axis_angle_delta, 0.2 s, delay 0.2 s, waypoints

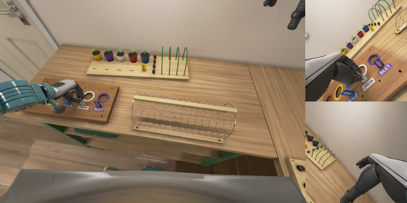R 502 -308 388, 0 0 -100, 100 0 0, 96, tips 15 -12 123, 21 106 124, 4 106 125. L 423 324 81, 7 0 -100, -99 13 -7, 0, tips 15 -40 125, 23 -55 125, 6 -55 125. Base. Head 2 58. Camera 132 2 543, 53 1 -85, 3 -100 0

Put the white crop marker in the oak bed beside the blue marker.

right position: 0.0 0.0 0.0
left position: -0.1 0.0 -0.3; thumb: 0.1 -0.4 -0.1; index: 0.0 0.2 -0.1; middle: -0.1 0.1 -0.1
